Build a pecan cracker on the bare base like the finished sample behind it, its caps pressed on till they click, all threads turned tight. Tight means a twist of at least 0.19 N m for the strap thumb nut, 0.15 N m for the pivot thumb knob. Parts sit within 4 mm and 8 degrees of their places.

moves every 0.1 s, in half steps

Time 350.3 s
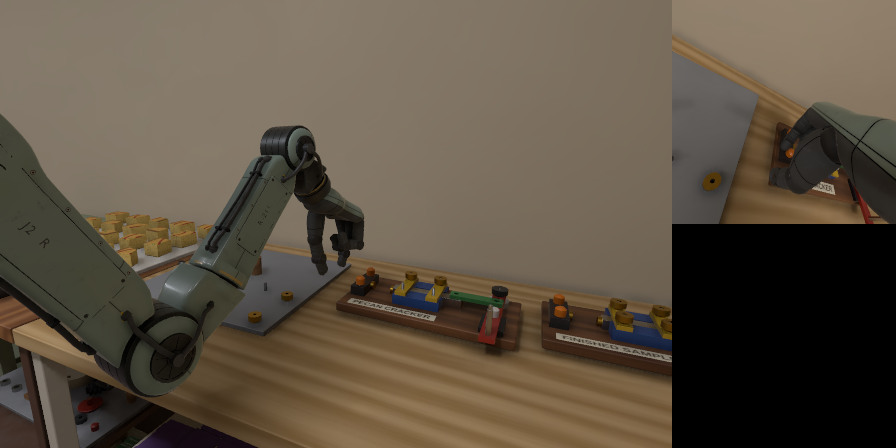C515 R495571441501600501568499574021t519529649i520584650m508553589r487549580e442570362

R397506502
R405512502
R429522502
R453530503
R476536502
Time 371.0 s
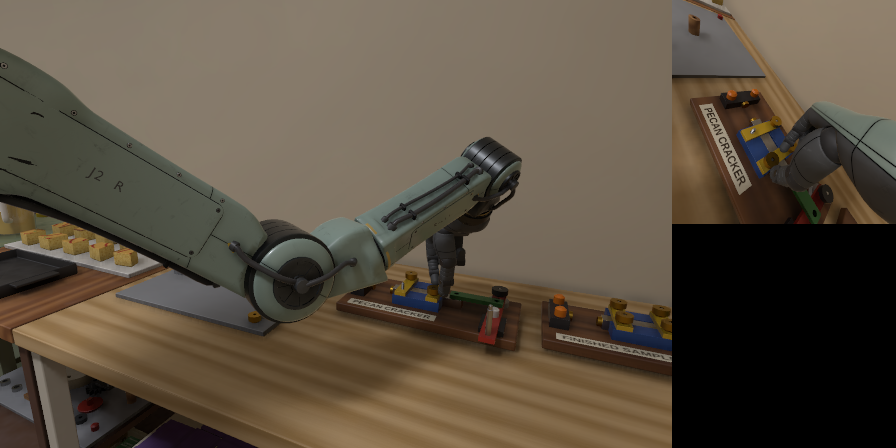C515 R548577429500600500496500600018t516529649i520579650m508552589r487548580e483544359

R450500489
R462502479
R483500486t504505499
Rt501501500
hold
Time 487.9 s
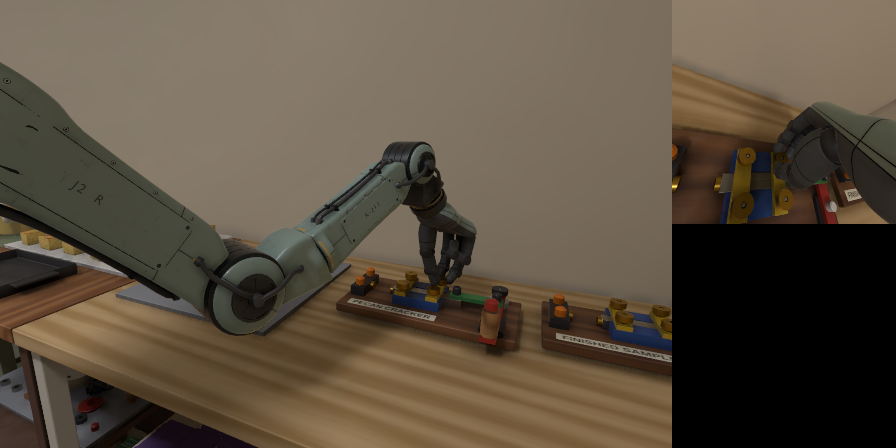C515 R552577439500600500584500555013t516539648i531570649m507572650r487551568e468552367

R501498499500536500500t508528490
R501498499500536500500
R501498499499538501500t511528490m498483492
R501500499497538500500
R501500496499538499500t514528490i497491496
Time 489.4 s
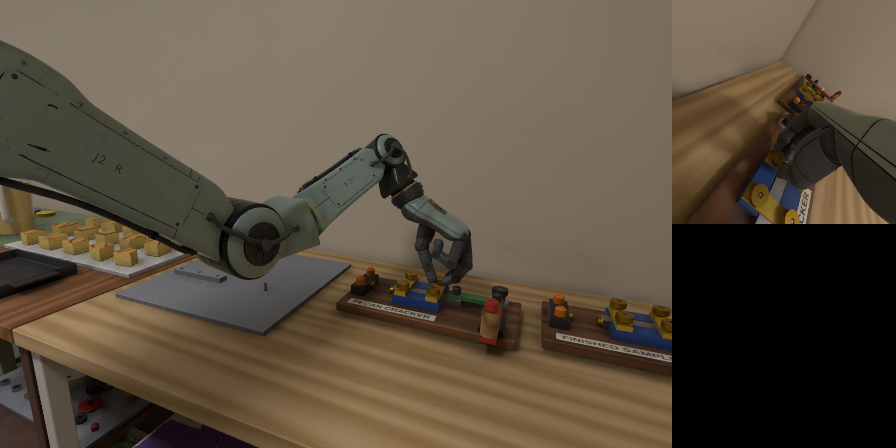C515 R552577438500600500594500465010t512540647i532571650m508568648r487551568e467541382

R500500506500504500500t520528489m499489495
hold
Rt521528489i495483494
R500500500500500500500
hold
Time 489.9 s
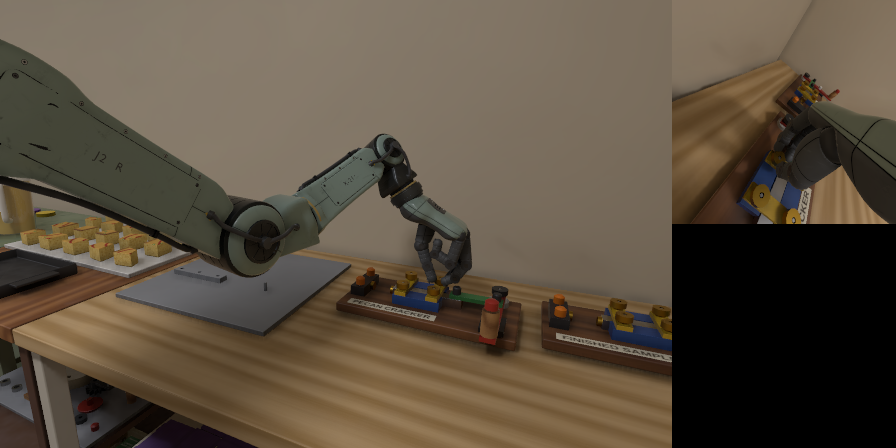C515 R552577438501600500593499464011t513540647i532572650m507568648r487551568e466541382

R500502503t521528489i496481493m500491496
Rt518527489i497482493
hold
Rt515526491i498483494
Rt509512497i499491497
Rt500499500i500499500
Ri499500500m500501500
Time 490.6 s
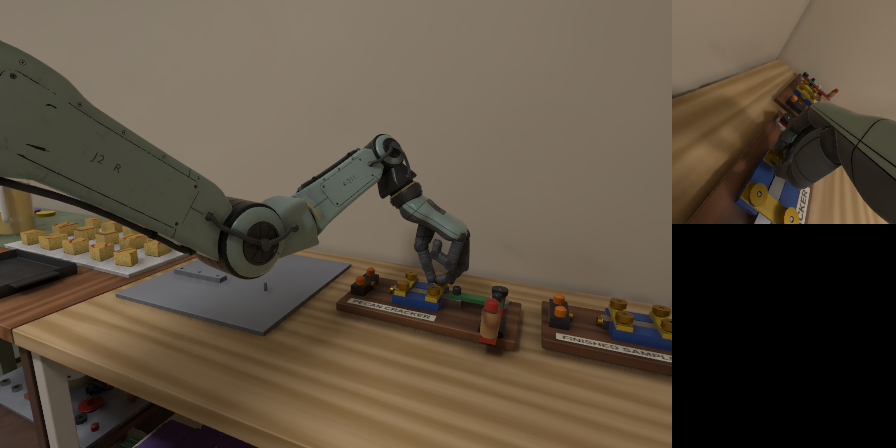C515 R552577437501600499593499463008t515539648i530574651m507558644r487551568e466541382

Rt501500500i500501500
Rt502500500i500501500m500503501
Rt503500500i500502500m500504501
Rt503496500i500505500m500510502r500499501
Rt505492500i500507499m501517504r500498506
Rt505490500i500505499m501522506r500497508
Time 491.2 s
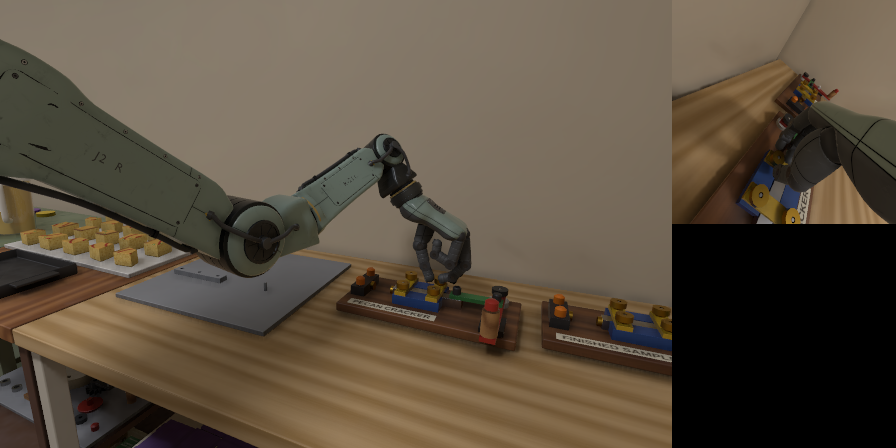C515 R552576438501600499593499463019t517534648i530580650m507564643r487550570e467541382

Rt502496501m502527507r500498507
Rt500500501m501512503r500500506
Rm500500501
Rt500502500
Rm500496500r500500501
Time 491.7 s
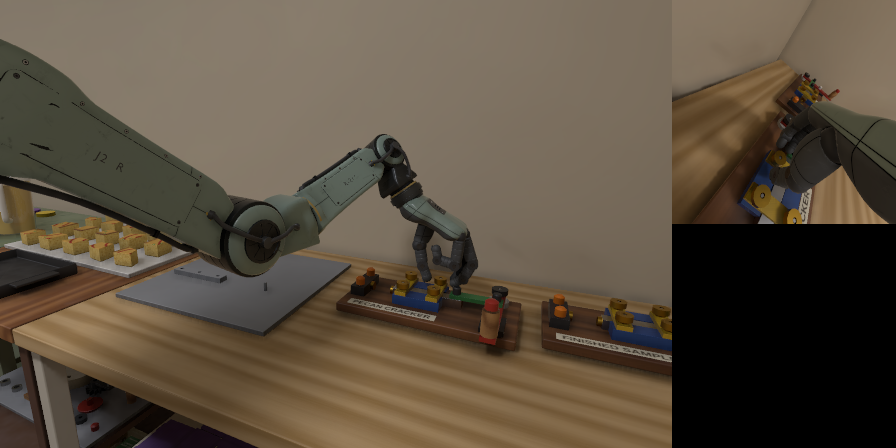C515 R552577438501600500593499463035t519530649i530582650m508584650r487549579e467541383

Ri500499500
hold
hold
R500494500
R500488503501500501500
R502480504
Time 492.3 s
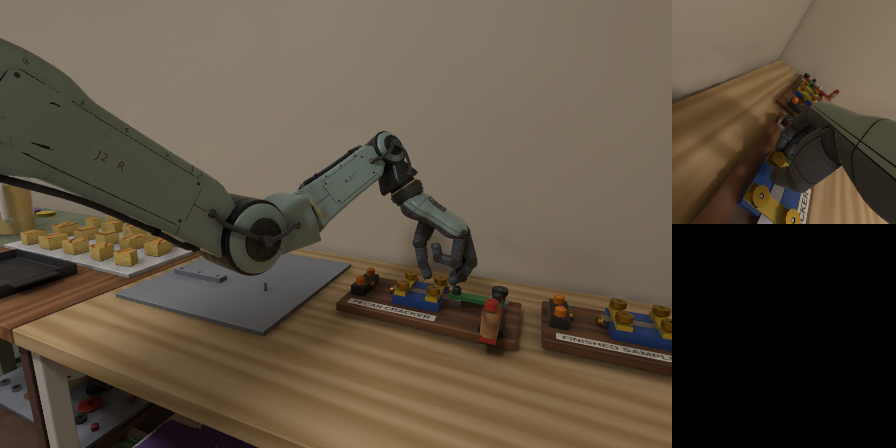C515 R552576438500600500593500464032t520531649i530581650m508582650r487549579e467540383

R500472503
R500472500500492500500
R500478500500482500500
R499486499500470500500
R499494499500458500500
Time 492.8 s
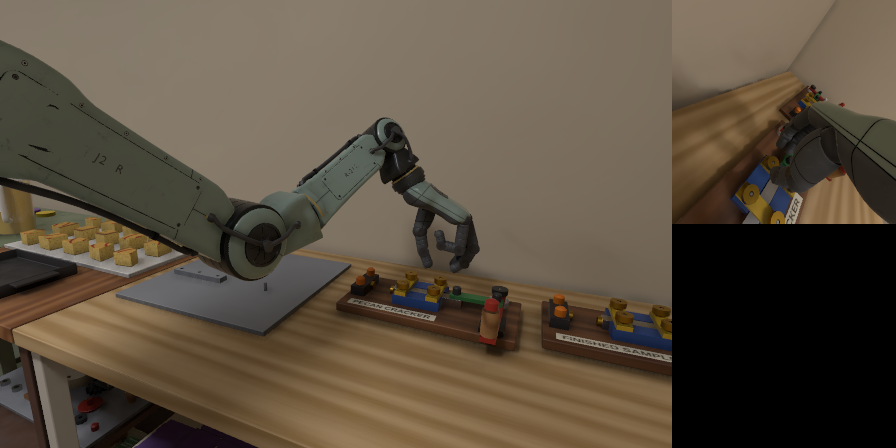C515 R552569439500600500598500481032t520531649i530581650m508582650r487549579e467541381

R500500500500450500500
R501502499500448500500
R501500499500446500500
R500500500501444501500
R500500500501446501500
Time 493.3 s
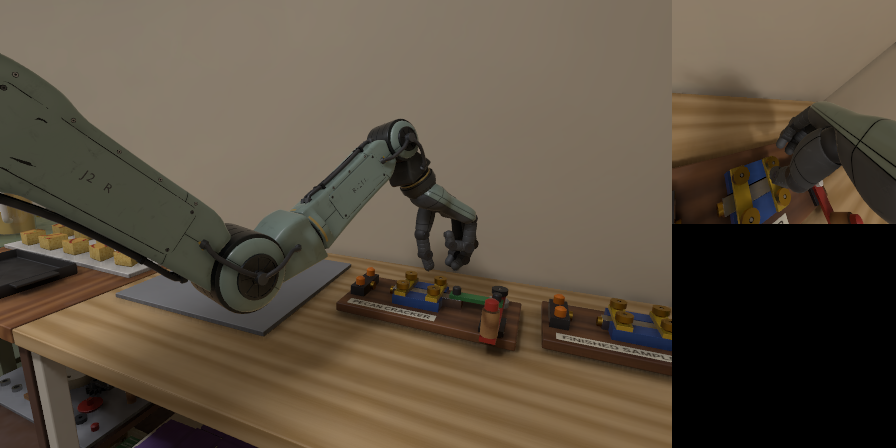C515 R552570439500600500595500532032t520531649i530581650m508582650r487549579e467549373

R501500499500452500500
R499500499500462500500
R499502499503476500500
R500506500503488500500
R500510500
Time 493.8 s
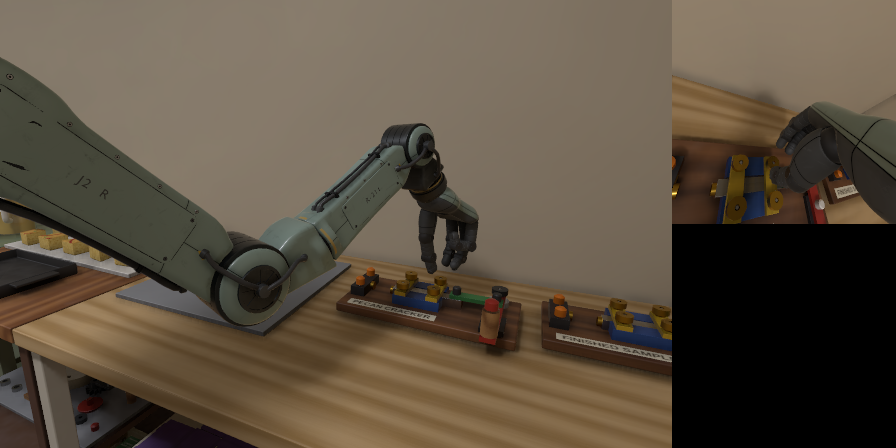C515 R552570439500600500583500555032t520531649i530581650m508582650r487549579e470550368

R500512500
R500508500
R500504500
hold
hold
hold
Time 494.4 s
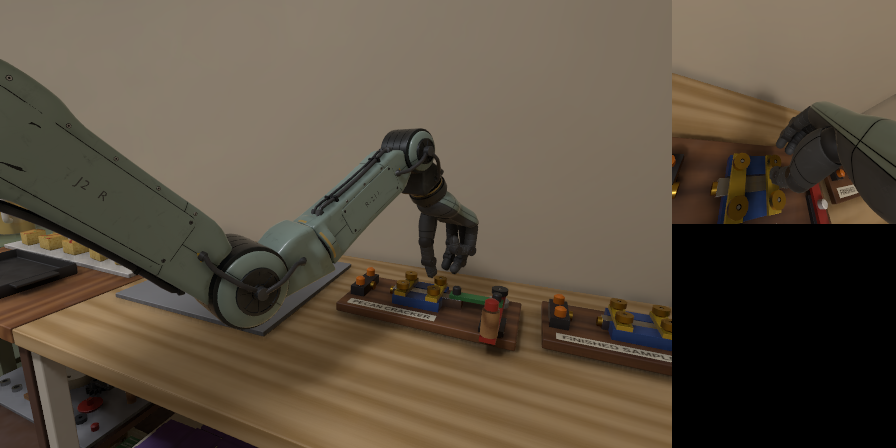C515 R552572438500600500584500555032t520531649i530581650m508582650r487549579e469551368

R500506500
R500514500
R500518500499500501500
R500518500
R500514500
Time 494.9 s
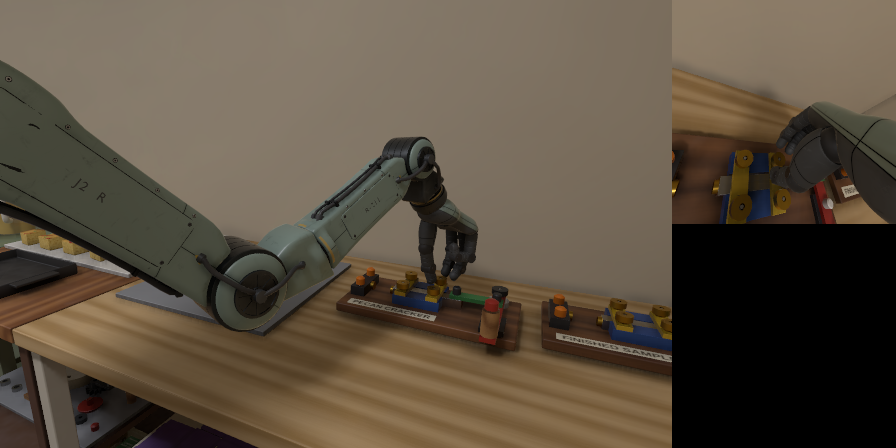C515 R552576438500600500584501555032t520531649i530581650m508582650r487549579e469551367

R500510500
hold
R497502500
hold
R500500500
Rt500501500i501499500m500498500
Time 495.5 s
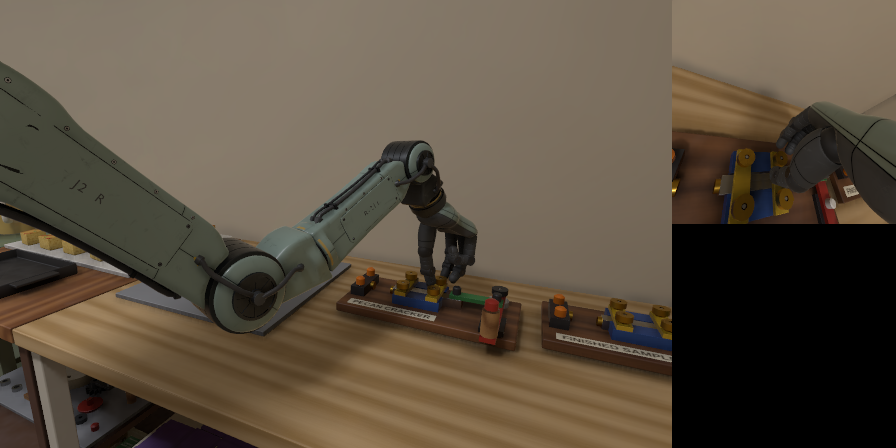C515 R552577439500600500584500555032t520531649i530581650m508582650r487549579e468552367

Rt500505500i501496500m500495500
Ri500496500m500495500
Rt500505500i500496500m500495500
Rt500504500i500496500m500495500
Rt500504500i500496500m500495500
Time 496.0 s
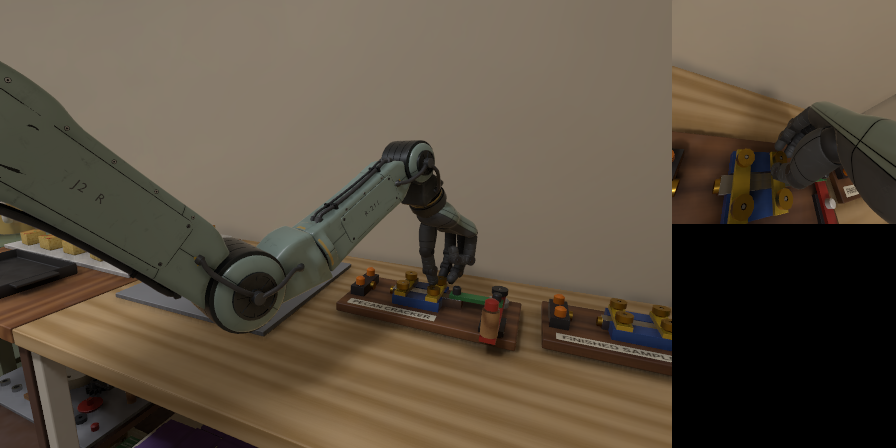C515 R552577439500600500584500555019t520536649i531575650m508574650r487549579e468552367

Rt500499500i500495500m500498500
Ri500495500m500500499
Rt500502499i499500500m500498499
Rt501513496i499496498m500493497r500500499
Rt502522494i498491497m499489496r500500496
Rt502522493i499490496m499489495
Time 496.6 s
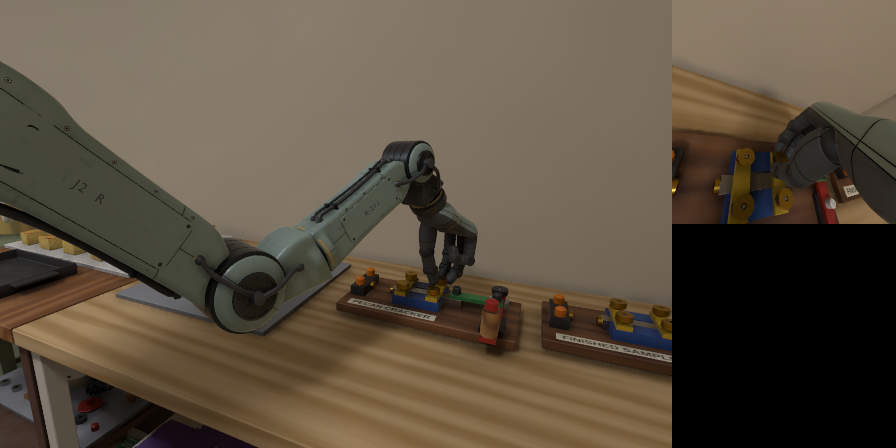C515 R552577438500600500584500555014t520539648i531572650m508572650r487549577e468552367

Rr500500496
Rm500490496r500500497
Rt501520494i498491497r500500497
Rr500501497
hold
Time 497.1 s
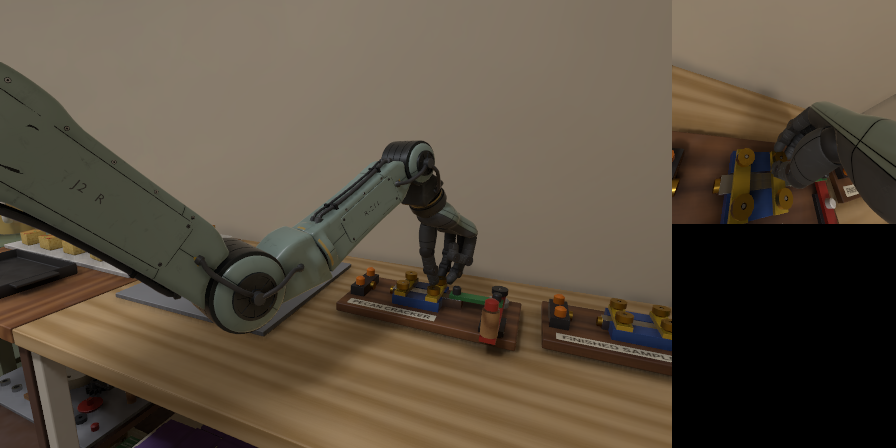C515 R552577438500600500584500555014t520539648i531572649m508572650r487549572e468552367

Rr500501497
R500498500500508500500
R500498500500518500500r500501497
R500500500501528499500
R500498500501534499500
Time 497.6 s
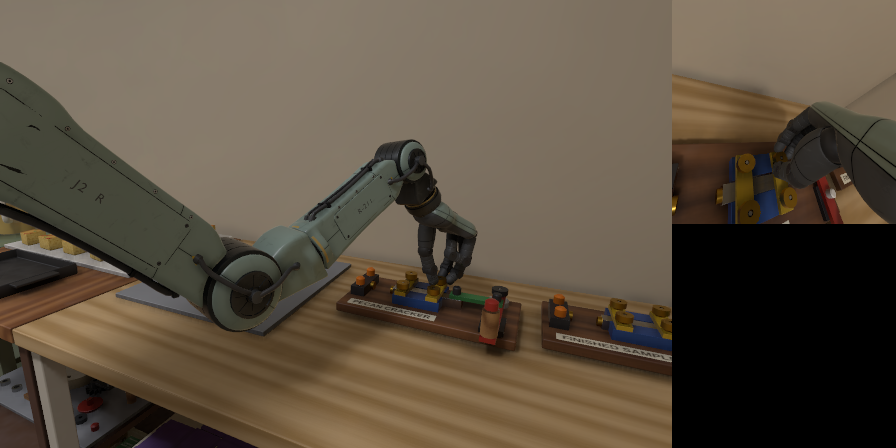C515 R552577439500600500590500544014t518539648i531571649m508572650r487551568e467552368

R500498500500536500500
R500500500499536499500t505522493m499488495r500501500
R501500499499536499500t507525492i498490497m499486494
R501498499499536501500t509527490i497489496m499484493
R501498499499536501500t511529489m499483492
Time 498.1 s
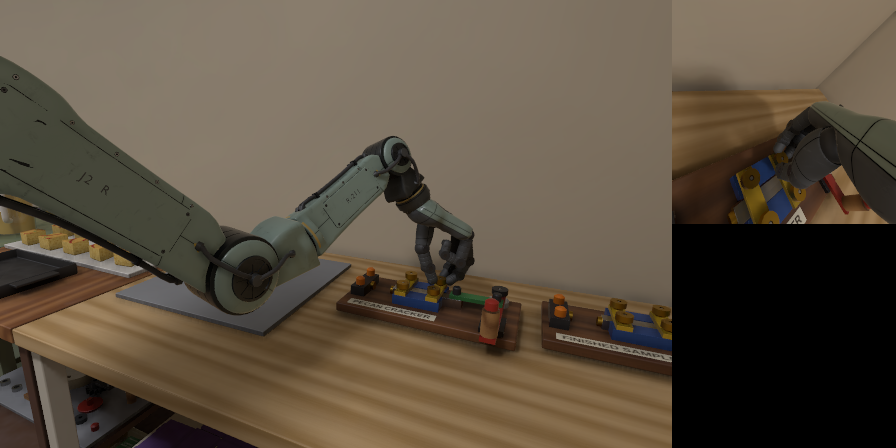C515 R552577439500600500600500508013t513539648i531569649m509573650r487552568e465550374

R500500497500538500500
R500498497500538500500t514529489
R500500497500536500500
R500500500499534499500t516529489i498488495
R500498503499530501500
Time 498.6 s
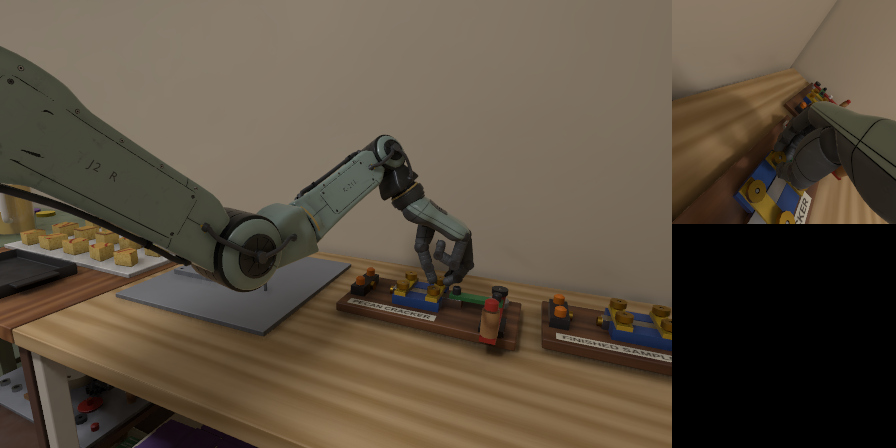C515 R552577438500600500597500475011t513540647i532571649m509569649r487552568e466544379

R502498504499522501500t516528490i497486495m498488494
R502498504500516500500t517528489i496486495
R500498503500510500500
Rt519529489
R500500503500502500500
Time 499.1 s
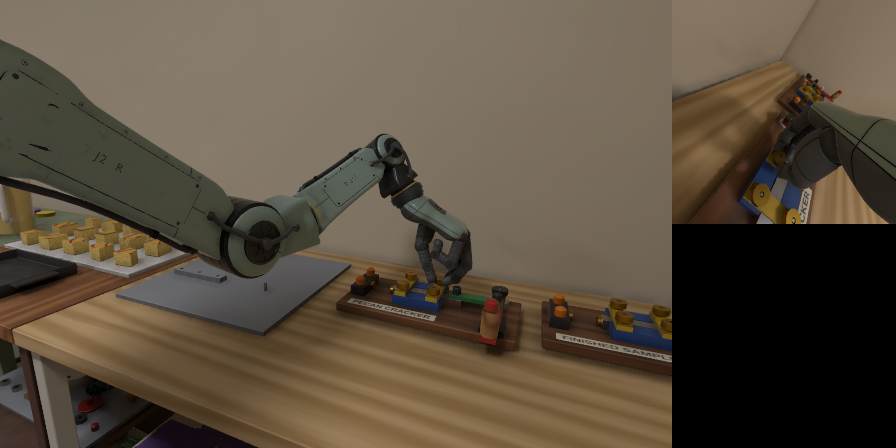C515 R552577438500600500594500465011t512541647i532572650m507569649r487552568e467541382

Rt520529489i496484494
Rt514522493i497488496m500492496
Rt506507499i499496499m500497499
Rt500499500i500501500m500501500
hold
R500500503t501500500i500501500
Rt502500500i500501500m500501500
Rt502498500i500503500m500503500
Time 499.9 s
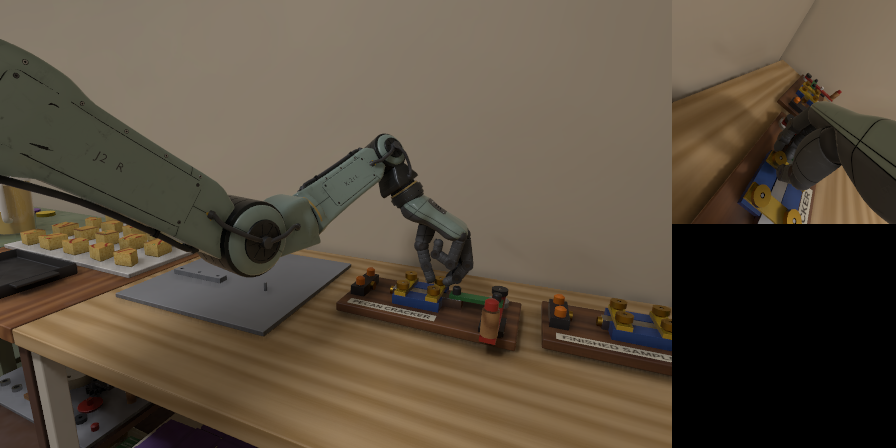C515 R552577438500600500594500465016t511538648i532574650m507571649r487552568e467541382

Rt504494500i499507500m500508500r500499503
Rt507491500i499508500m501512500r500499506
Rt506494501i499505500m501508501r500499506
Rt504498501m501503501r500499506
Rr500498505
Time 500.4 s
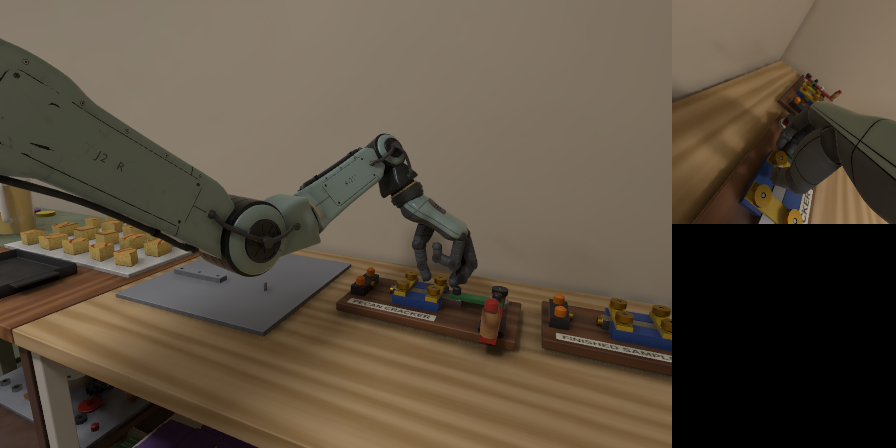C515 R552577439500600500594500465033t518530649i531582650m508582650r487550576e467540383

Rr500498505
Rr500499503
hold
hold
R500492500
R500482500
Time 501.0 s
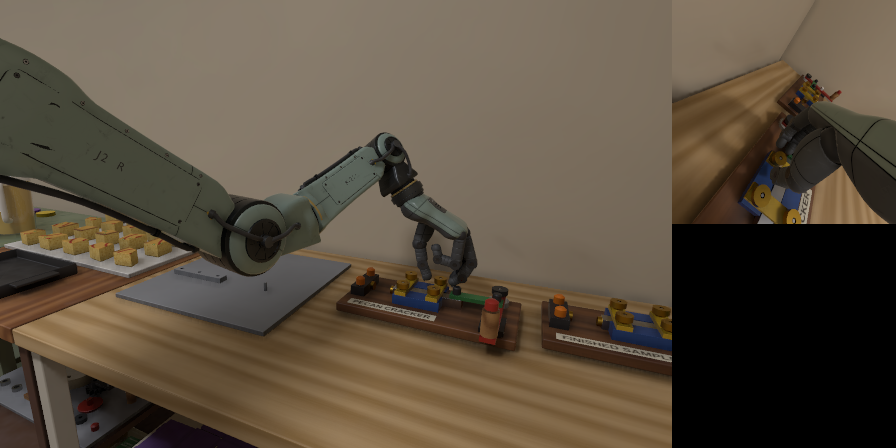C515 R552576439500600500594500465033t519530649i531582650m508582650r487548580e467540383

R500472500500498500500
R497468500500494500500
R492474503500482500500
R485486508500470500500
R478494512500456500500
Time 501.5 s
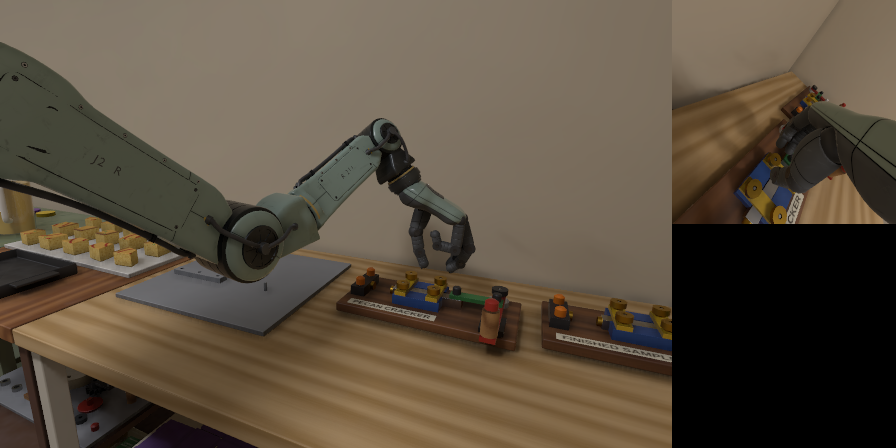C515 R549569440500600500598500482033t519530649i531582650m508582650r487548580e466542381

R472498515500444500500
R471500514500440500500
R471500514501440501500
R471500514501442501500
R472500512500444500500
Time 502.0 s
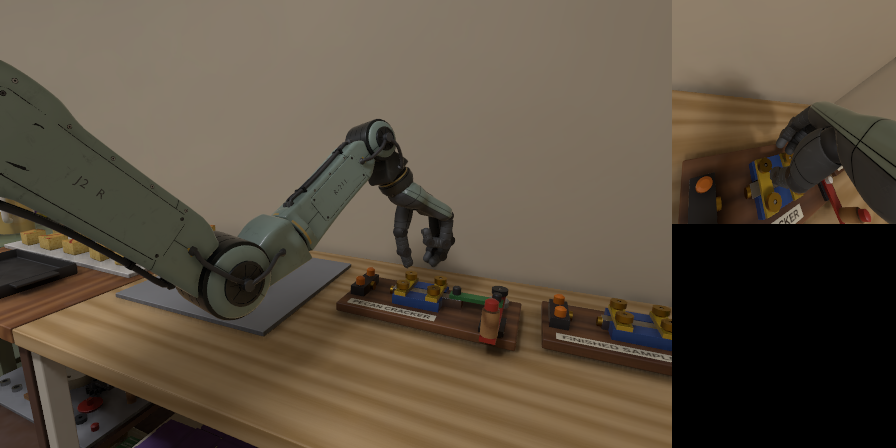C515 R541569444500600499593500538033t519530649i531582650m508582650r487548580e463551374

R479500511501456501500
R486504506501470501500
R494508503501484501500
R499510501
R499510501
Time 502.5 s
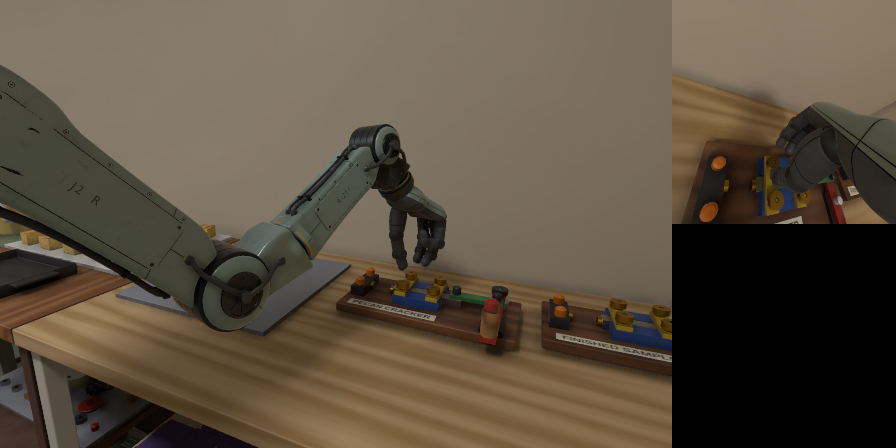C515 R539571445500600500583500555033t519530649i531582650m508582650r487548580e463554371

R500508500
R500504500
hold
hold
R499508499
R499514499
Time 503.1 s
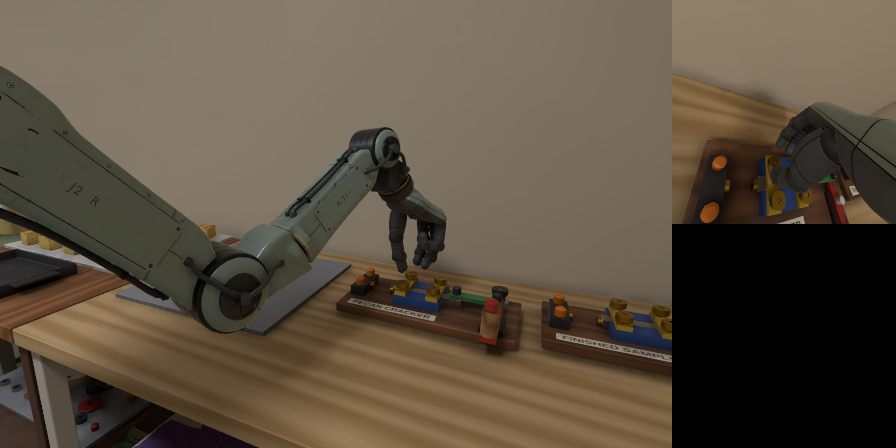C515 R539572445500600500583500555033t519530649i531582650m508582650r487548580e462554370

R500518500
R500518500
R500514500
R500508500
R500504500
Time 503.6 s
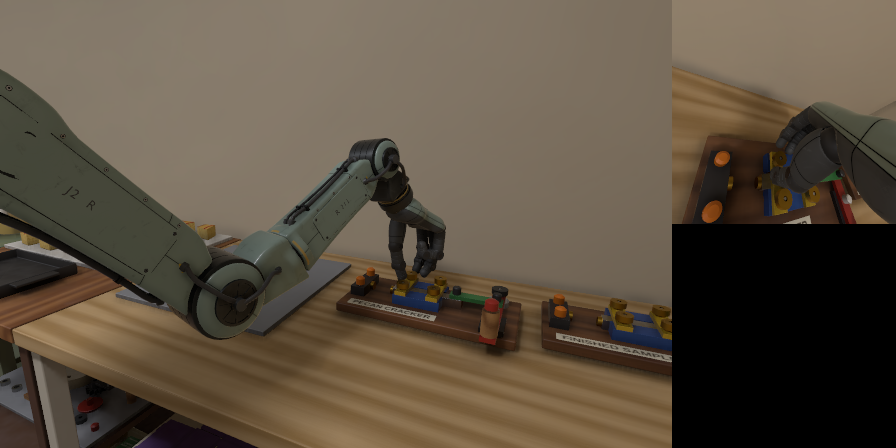C515 R539577445500600500583500555033t519530649i531582650m508582650r487548580e461555369

hold
hold
Rt501502500i500498500m500498500
Rt501505500i500495500m500495500
Rm500495500
Rt500504500i500495500m500495500
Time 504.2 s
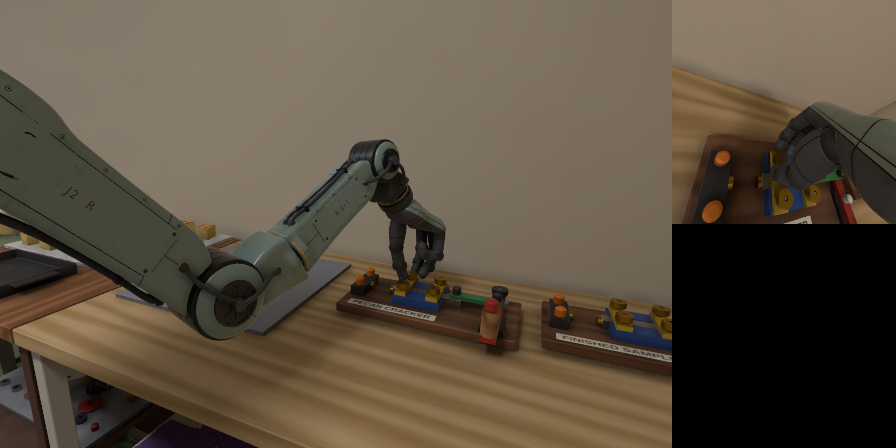C515 R539577445500600500583500555023t520535649i531577650m508577650r487548580e461556369

Rt500504500i500495500m500495500
Rt500504500i500495500m500495500
Rt500499500i500495500m500494500
Rt500501500i500499500m500499500
Rt501512497i499495498m500495497r500500498
Rt502524492i498490496m499491495r500500496
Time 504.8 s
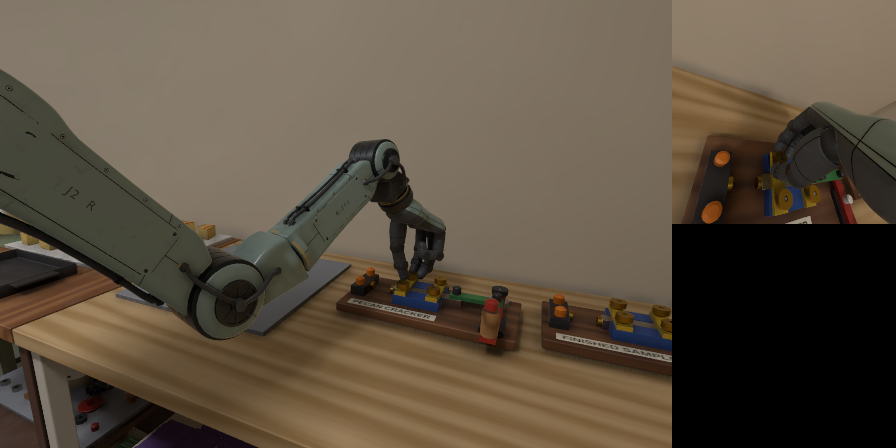C515 R539577445500600500583500555015t520538649i531573650m508572650r487548578e461556369

Rt503531488i498486494m499486493
Rt503529489r500500496
Ri497486495r500500497
Rr500500497
Rr500501497
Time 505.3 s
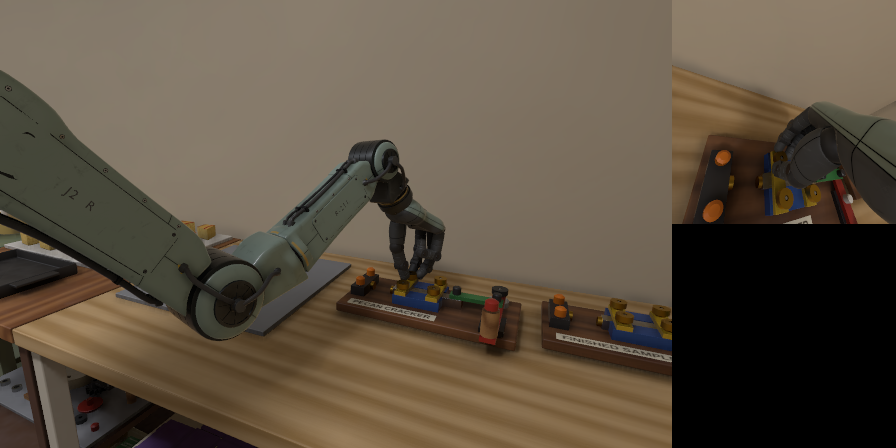C515 R538577445500600500583500555013t519539648i531572649m507571649r487548573e461556369

R501498501500502500500
R501498501500510500500r500501497
R500498500500518500500
R500498500499528499500t504529489r500501497
R501498501499534499500
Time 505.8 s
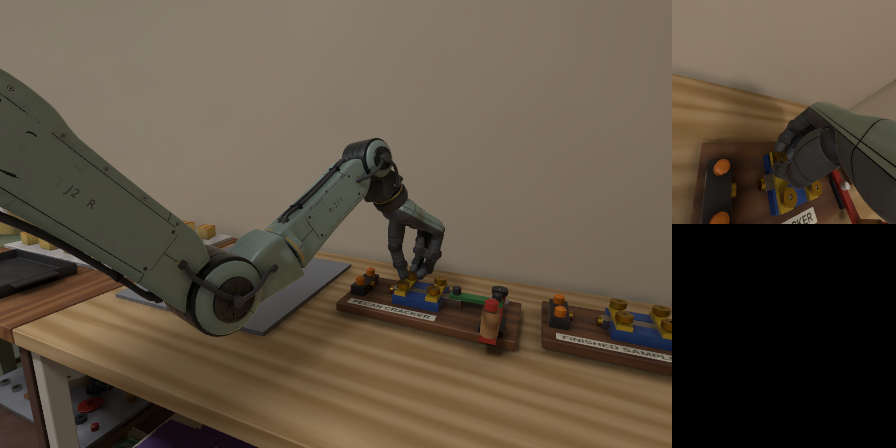C515 R538577445500600500591500541013t519539648i530572649m507571649r487550568e460555371

R500498500500536500500
R500498500500536500500r500501499
R500498500500536500500
R500498500500536500500
R501498499499536499500
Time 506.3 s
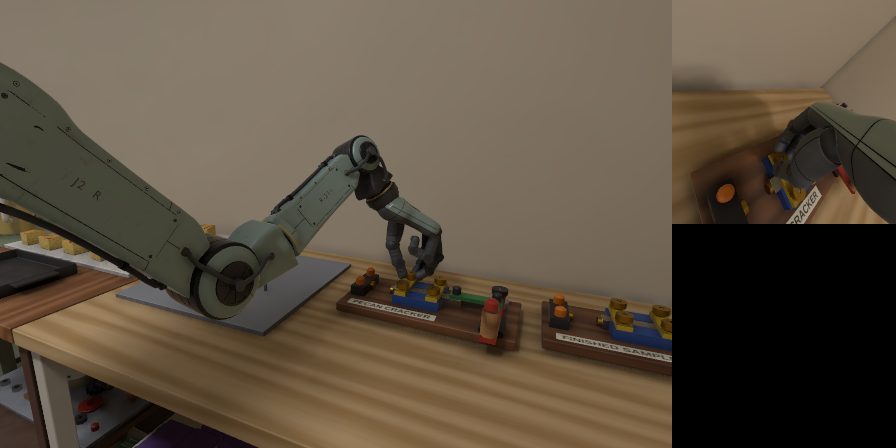C515 R538577446500600500600500508013t518539648i530571649m507571649r487551567e458553376

R501498499499536499500
R501498499500538500500
R501498499500538500500
R501498499500536500500t508529489
R501498499499536501500
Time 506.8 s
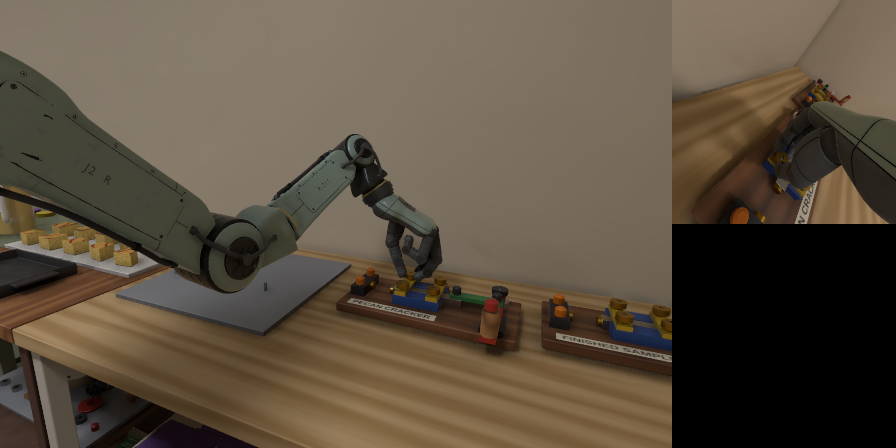C515 R539577446500600501596500473013t516539648i531571649m508572650r487551567e459547383

R500498497499536501500
R500498497500538500500
R500498497500538500500
R500498497499536501500t511529489m499485493
R500500497499536501500
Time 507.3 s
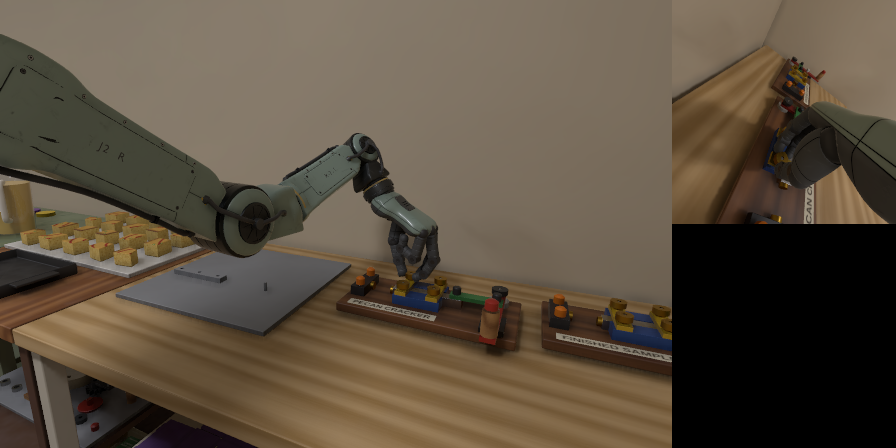C515 R539577446500600500582500442013t515539648i531571649m507573650r487551567e462537390

R500500497500538500500
R500498497500534500500
R500498497499530501500t514530489
R499500499499524501500
R499500499501518501500
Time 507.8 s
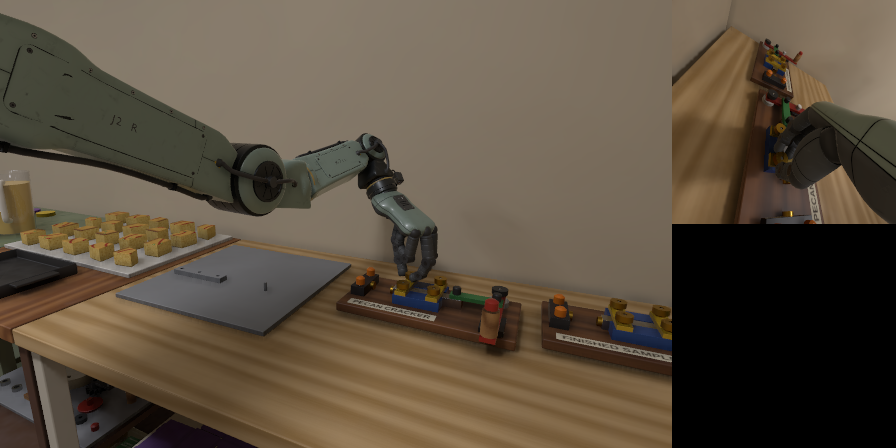C515 R538577446500600500564499423013t514540648i531571649m507572649r487551567e466523396

R499498499501512501500t516530488
R503498500i497485494
Rt515529488i497484494m501490495
hold
R500500500500500500500
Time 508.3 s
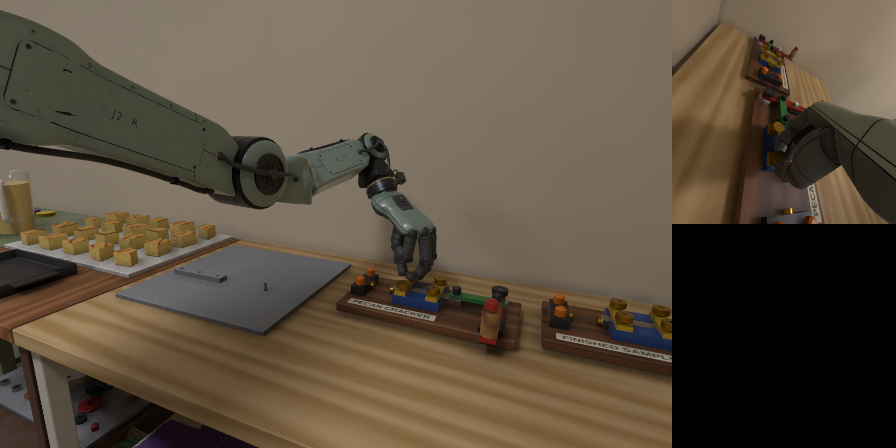C515 R538577445500600500561500421012t516540648i532572650m508569648r487551567e466521397

hold
hold
Rt515529488i496483493
R500500500500500500500
hold
hold
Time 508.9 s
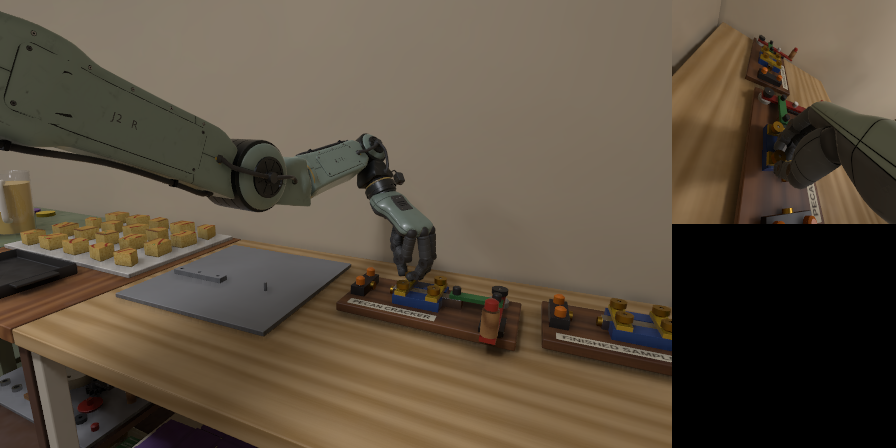C515 R538577445501600499561499421012t517540648i532573650m508569648r487551567e466522397

hold
R500500500500500500500
Rt516529488i496481493m499490496
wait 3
Rt509517495i497489496m500496498
Rt501502500i500499500m500499500
Rt500499500i500501500m500501500
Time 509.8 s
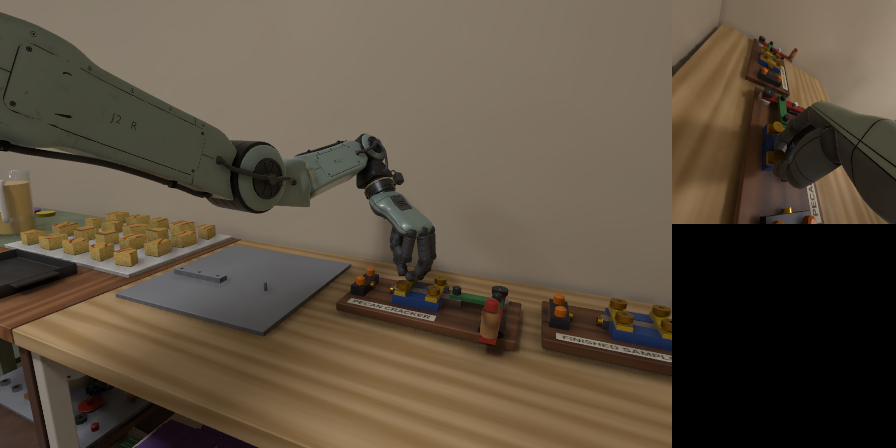C515 R538577445501600499561499421013t518539648i532574650m508568649r487551567e466523397

Rm500501500
Rt501500500i500501500m500501500
Rt501500500i500501500m500502500
Rt501496500i500504500m500505500
Rt502492499i499508499m500513500r500498505
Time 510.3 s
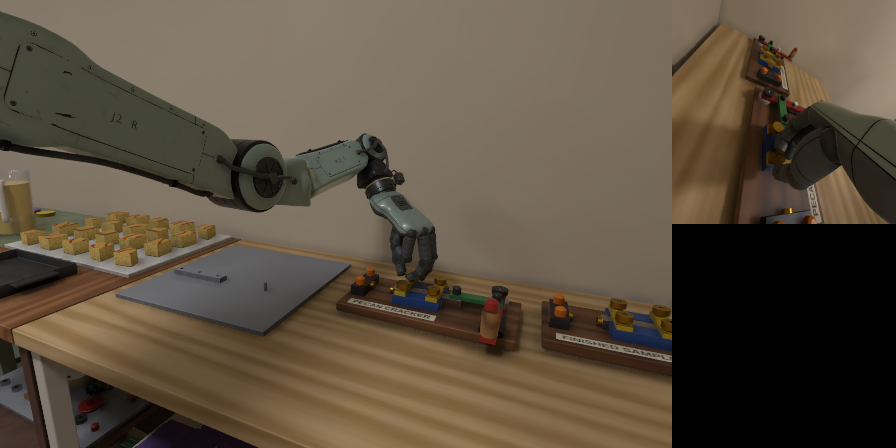C515 R538577445501600499561499421021t518535648i532578650m508573649r487551567e466522397

Rt502492500i499506500m500514501r500498506
Rt501496501i499502500m500507501r500499506
Rr500499507
Rt500501500r500499506
hold
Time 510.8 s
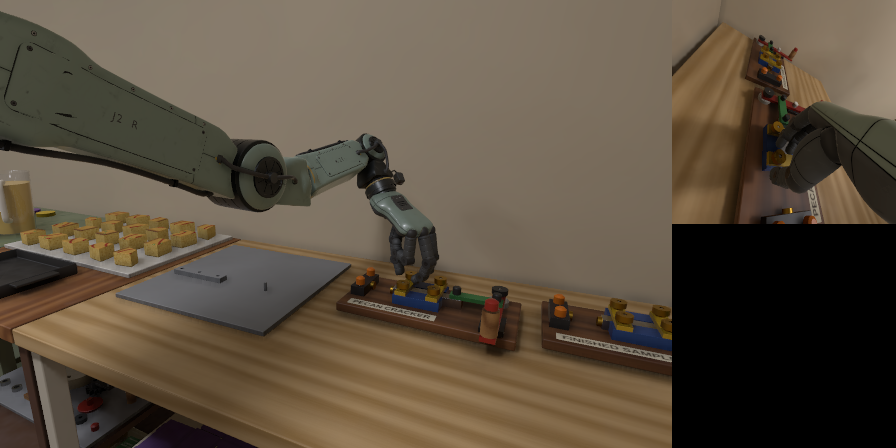C515 R538577445501600499561499421034t519530649i531582650m508582650r487548578e466522397

Rr500500502
hold
hold
R504492501
R506482503501500501500
R504474501
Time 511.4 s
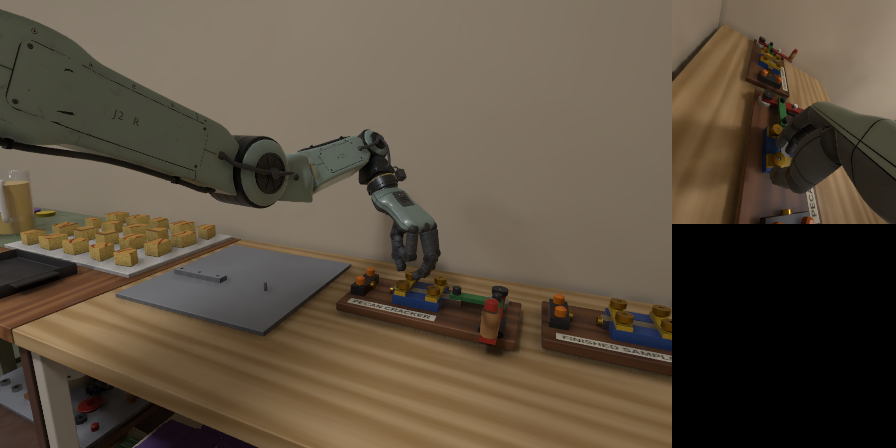C515 R538574446500600500561500421033t519530648i531582650m508582650r487548579e466521397

R501472499500498500500
R500474500500488500500
R500482500500476500500
R500490500500464500500
R499498499500454500500
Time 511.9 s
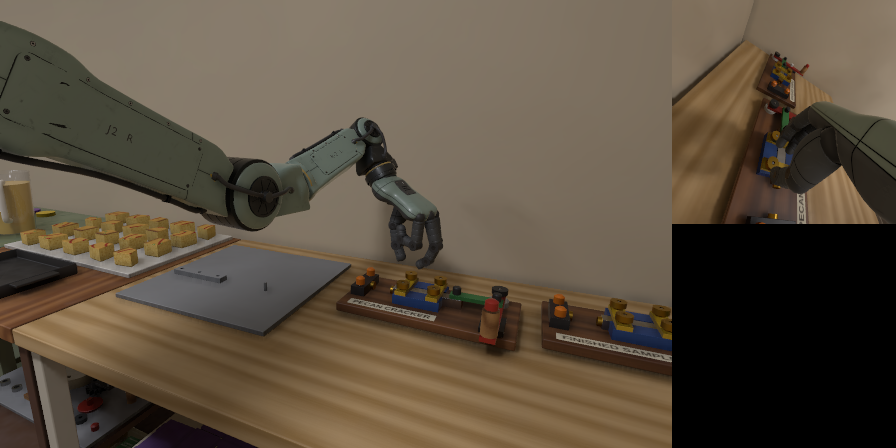C515 R539569446500600500577500436033t519530648i531582650m508582650r487548579e464528394

R499500499500448500500
R500500500500446500500
R500502500500444500500
R500502500500444500500
R499500499500448500500
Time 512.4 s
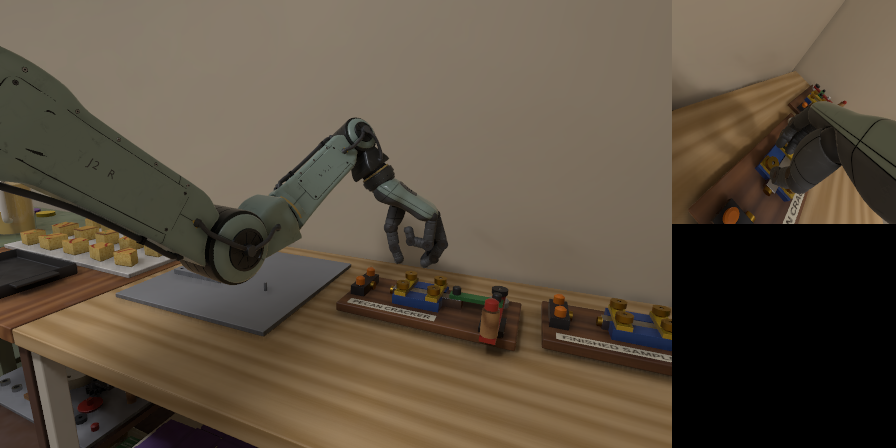C515 R539569446500600499599500483033t519530648i531582650m508582650r487548579e460544384

R499500499501454499500
R500502500501466499500
R500504500500480500500
R500508500501492501500
R500512500501498501500
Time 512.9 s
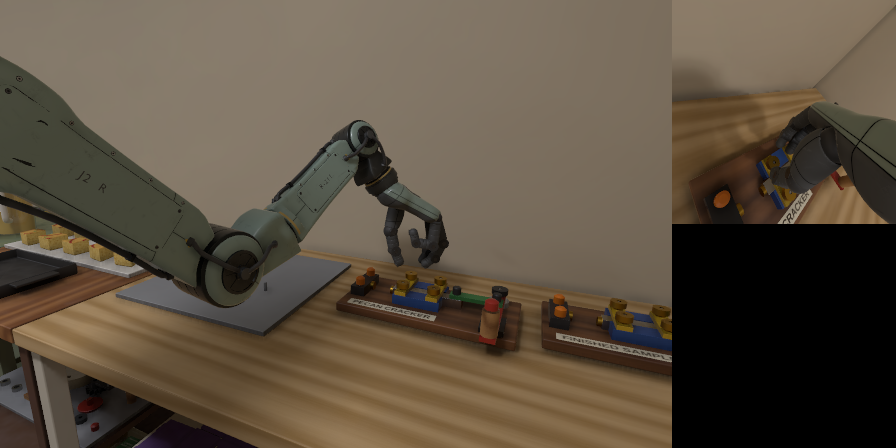C515 R538571446500600500600500506033t519530648i531582650m508582650r487548579e459550379

R500510500
R500508500
hold
hold
hold
R500506500
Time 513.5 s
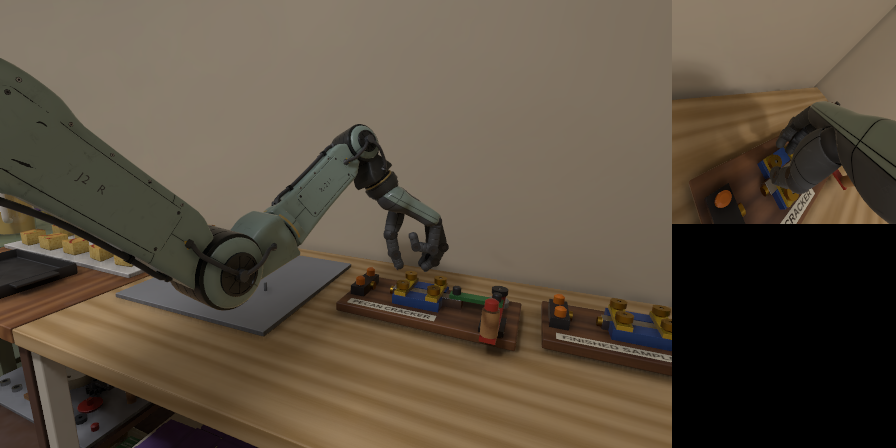C515 R539572446500600500600500506033t519530648i531582650m508582650r487548579e459550378

R500512500
R499518499
R499518499
R500514500
R500508500
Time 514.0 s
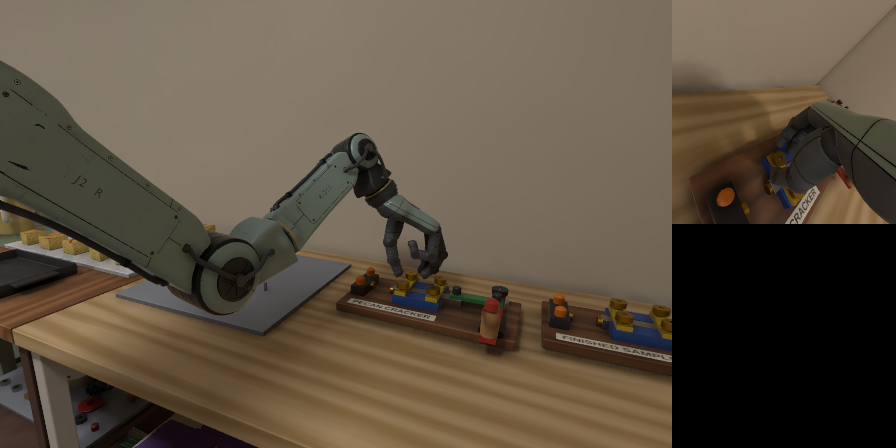C515 R538576445500600500600500506033t519530648i531582650m508582650r487548579e458552377

R500504500
R500502500
hold
hold
Rt500502500i500496500m500497500
Rt500504500i500495500m500496500
